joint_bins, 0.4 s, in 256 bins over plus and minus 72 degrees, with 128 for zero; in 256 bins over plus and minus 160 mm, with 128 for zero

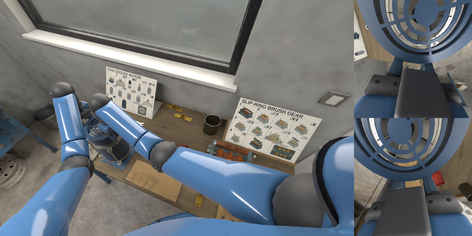R joints -40 48 55 0 -104 -16, 547 180 301, -1 0 -100, 83 -56 -1, 43. L joints 11 40 71 0 -110 -135, 647 326 304, 2 1 -100, -83 56 -1, 43. Torso joints 834. Base. Head -13 53. Camera 103 -16 952, 59 -13 -80, -22 -98 0

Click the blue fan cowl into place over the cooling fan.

128 127 125 128 132 128 116 128 127 125 128 132 128 115 128 128 128 128 128 128
